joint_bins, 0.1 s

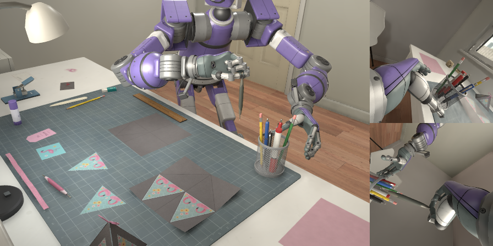R joints 97 46 -45 89 139 -29 -148, 704 -124 262, 93 35 6, -36 92 18, 0, tips 16 39 106, 20 51 108, 6 45 63, -10 43 56. L joints 98 33 -68 84 17 -26 129, 740 23 67, 40 -85 -34, -90 -43 1, 96, tips 15 12 123, 21 -106 124, 4 -106 125, -13 -107 122. Torso joints 236. Camera 1453 -457 559, -85 20 -48, 22 98 1

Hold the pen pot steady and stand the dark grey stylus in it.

128 128 128 129 127 130 129 0 128 128 128 128 128 128 128 128 128 128 128 128 128 128 128 127 128 128 128 255 128 127 128 128 129 128 128 130 128 128 130 128 128
